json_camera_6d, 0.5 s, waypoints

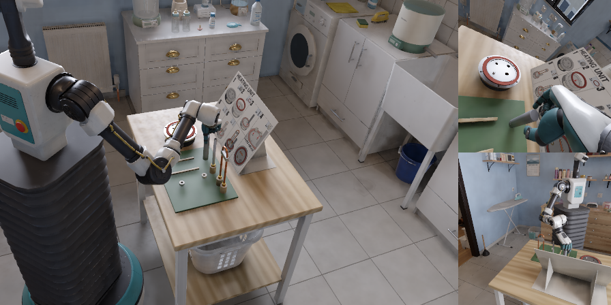R -95 -66 1746, -9 76 65, 13 -64 76, 24, tips 15 20 124, 15 74 125, 6 43 74, -10 40 66, -21 39 59. Base. Camera 1233, 9 -75 -65
{"arm": {"position": [-0.095, -0.066, 1.746], "rotation": [-0.988, -0.150, 0.042, 0.129, -0.638, 0.759], "gripper": 0.024, "thumb": [0.015, 0.020, 0.124], "index": [0.015, 0.074, 0.125], "middle": [0.006, 0.043, 0.074], "ring": [-0.010, 0.040, 0.066], "little": [-0.021, 0.039, 0.059]}, "base": [0.000, 0.000, 0.000]}

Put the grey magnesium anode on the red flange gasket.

{"arm": {"position": [-0.094, -0.065, 1.747], "rotation": [-0.987, -0.154, 0.038, 0.130, -0.646, 0.752], "gripper": 0.018, "thumb": [0.015, 0.025, 0.124], "index": [0.015, 0.069, 0.125], "middle": [0.006, 0.043, 0.075], "ring": [-0.010, 0.040, 0.066], "little": [-0.021, 0.039, 0.059]}, "base": [0.000, 0.000, 0.000]}
